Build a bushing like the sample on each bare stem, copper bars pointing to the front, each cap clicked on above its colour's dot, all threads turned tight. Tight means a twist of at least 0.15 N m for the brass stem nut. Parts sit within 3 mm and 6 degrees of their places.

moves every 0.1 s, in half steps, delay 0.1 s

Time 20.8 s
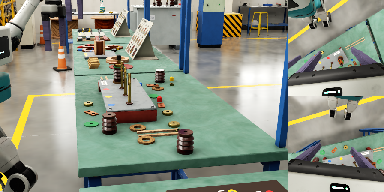C516 R409559636500600500521500598128e351506591 L416537714500600500521500598128e364505756

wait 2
R500502500e502494496 L500502500e500496504
Re501486494 Le500490511
Re501480492 Le501484513
Re502476490 Le500480515
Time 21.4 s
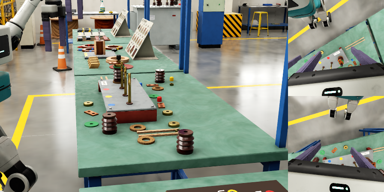C516 R409559636500600500521500598128e351503590 L416537714500600500521500598128e365503758

Re504472491 Le499478517
Re505470489 Le501476518
Re505468489 Le501474518
Re504468491 Le501474518
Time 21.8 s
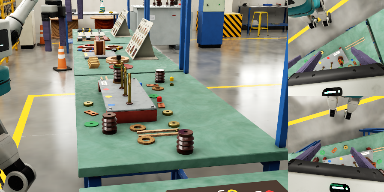C516 R409559637500600500521500598128e352496588 L416537714500600500521500598128e365497761

Re506470492 Le502474516
Re506472492 Le503474514
R500500500e505474493 Le502478512
Re504478495 L500498500e502482510
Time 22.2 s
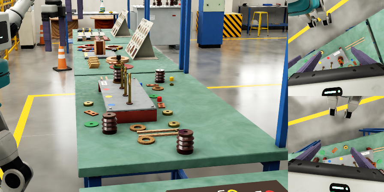C516 R409559637500600500521500598128e353491586 L416538714500600500521500598128e365493764

R500498500e503482497 Le501486507
Re503488499
hold
hold
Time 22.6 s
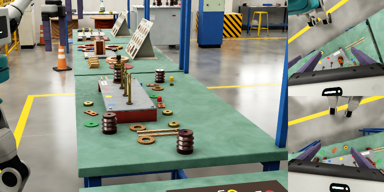C516 R409559636500600500521500598128e354487586 L416537714500600500521500598128e365489766

hold
hold
L502498501501502498500
L506498502499504497500
L507500505498508495500
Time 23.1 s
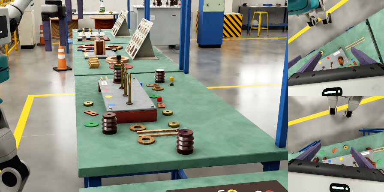C516 R409559636500600500521500598128e354487586 L417537714501600500522500597128e365489766

L509500508499510493500e490498509
L511498509500514491500e486494507
L514496508500516489500e485498509
L517496512500518485500e486502513
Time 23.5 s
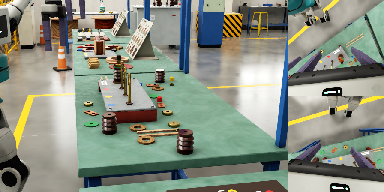C516 R409559637500600500521500598128e354487586 L418537716505600499530500596128e363489768

L520498513501522483500e482504516
L521496516501526483500e482502516
L523494517503528482500e479504517
L524492515504530480500e478506521
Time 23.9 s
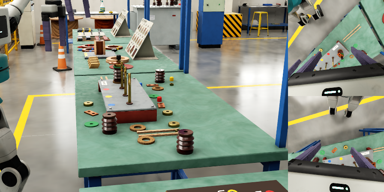C516 R409559637500600500521500598128e354487586 L423537719517599498545494589128e359490771

L526492516506534476500e475508522
L527488518507536475500e473508523
L529488519509540474500e472512525
L529486515513542471500e474514526
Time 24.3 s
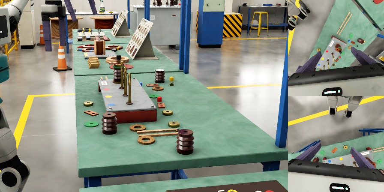C516 R409559637500600500521500598128e354487586 L429534723535593495567479571128e352492777

L529484515515544470500e474516526
L528480512518546469500e472518525
L526478509521548466500e472520525
L525476507527550464500e473524527
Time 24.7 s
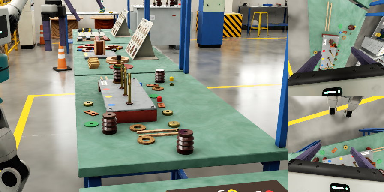C516 R409559636500600500521500598128e354487586 L436530726554584490579454540128e346496783

L522474501529552463500e475526526
L519470495533552460500e475528526
L517468490536552457500e475532526
L512466483540554454500e478536525
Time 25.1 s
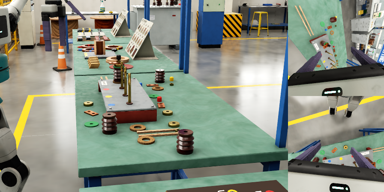C516 R409559637500600500521500598128e354487586 L440524726572567483567426494128e341503789

L507462475541554450500e481538524
L504456467544552445500e485542524
L504442456545552432500e492552525
L509428449533546425500e500560524
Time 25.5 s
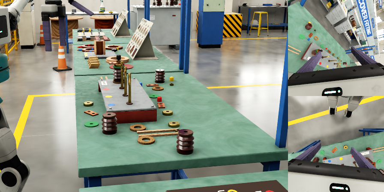C516 R409559637500600500521500598128e354487586 L442516720584547471530417452128e338509793

L514424452505532433500e514560519
L515432461478524449500e520558513
L510446463465524465500e524554510
L498458460464528473500e527552507
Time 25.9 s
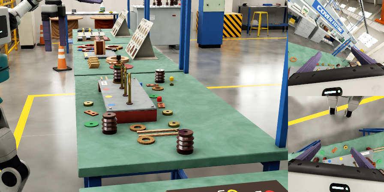C516 R409559636500600500521500598128e354487586 L445499709586501448470420449128e341525797

L480468455465536476500e531560505
L460470452468544478500e530562502
L438462451472550479500e529558499
L421452455475556476500e533556495
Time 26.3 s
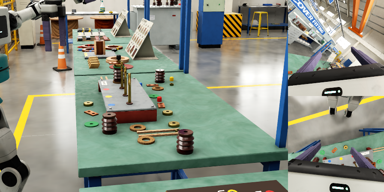C516 R409559637500600500521500598128e354487586 L439491699564471429444419483128e347537798

Re501498498 L411458459482558477500e537550490
L405468463490556478500e543540486
L398484458500558480500e547532483
L397508456510558482500e548522479
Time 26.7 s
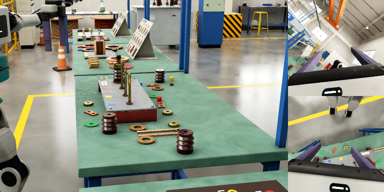C516 R409559637500600500521500598128e354487585 L418483689523454414432429520128e357547795

L398530454519558482500e552514477
L402548455527556483500e557508470
L409564458535552485500e555500469
L417580464541548485500e550488469
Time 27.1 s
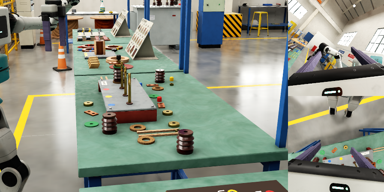C516 R409559637500600500521500598128e354487586 L396491679478470407437432537128e369548789

L427590473549544487500e553480464
L440596483556538487500e551474463
L455602494558532486500e543468466
Re501498498 L472602505562526483500e536462468
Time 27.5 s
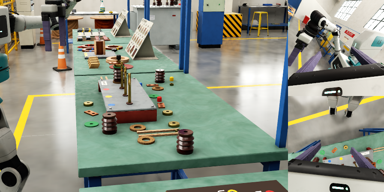C516 R409559636500600500521500598128e354487586 L381512673448509415441425529128e379543782

L489602515561518481500e531456468
L506602520560508476500e522458475
L526598526556500472500e512458481
L540592533550496469500e506460487
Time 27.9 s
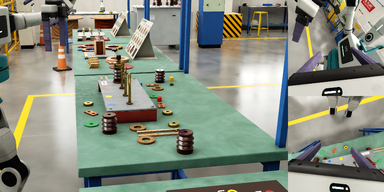C516 R409559636500600500521500598128e354487585 L380535677444553436431427500128e384534776

L548582540547492468500e499460493
L554570545544490469500e494462498
L557558551541490470500e493462497
L557548555539490471500e492468499
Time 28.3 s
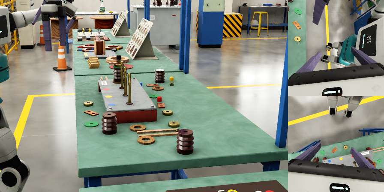C516 R409559637500600500521500598128e354487585 L391552686463583457418450473128e383525775

L554536556533490473500e491474500
L549526554530490476500e491476500
L543520551529490478500e492476499
L538514547526490481500e492478499
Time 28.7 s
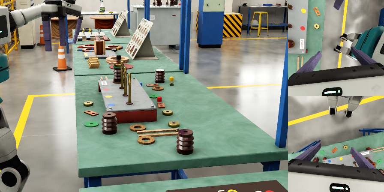C516 R409559637500600500521500598128e354487585 L403560699483596479414475456128e381520775

L536508544522492484500e492480499
L531504539519494486500e494486499
L523500532516494489500e496490500
L518500525513494490500e496490500
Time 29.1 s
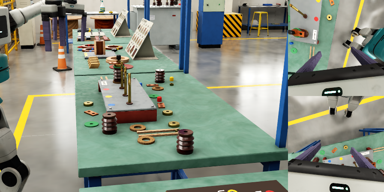C516 R409559637500600500521500598128e354487585 L410561708496600494415493448128e379517775

L514500519509496493500
L508498512506498496500
hold
hold
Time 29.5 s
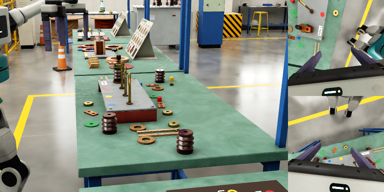C516 R409559637500600500521500598128e354487585 L413561712500600500416500446128e379516775

hold
B505500503
B516500511
B531501521
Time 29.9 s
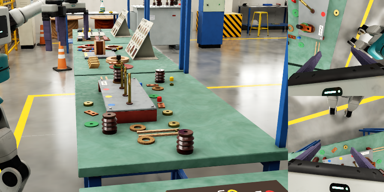C516 R412559637501600500520500598128e358487585 L414561713500600500417501445128e380516776

L506504502 B544501530
B552501536
B554502537
R499500502 B551502535
